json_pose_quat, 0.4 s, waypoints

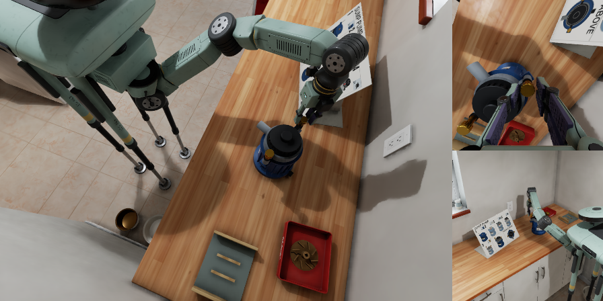R 783 103 218, 0 1 -100, 79 62 0, 32. Base. Camera 725 -351 798, -17 37 -91, 89 46 2
{"arm": {"position": [0.783, 0.103, 0.218], "rotation": [0.001, -0.437, -0.900, -0.003], "gripper": 0.032}, "base": [0.000, 0.000, 0.000]}

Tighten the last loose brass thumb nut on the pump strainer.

{"arm": {"position": [0.782, 0.103, 0.218], "rotation": [0.002, -0.344, -0.939, -0.002], "gripper": 0.010}}
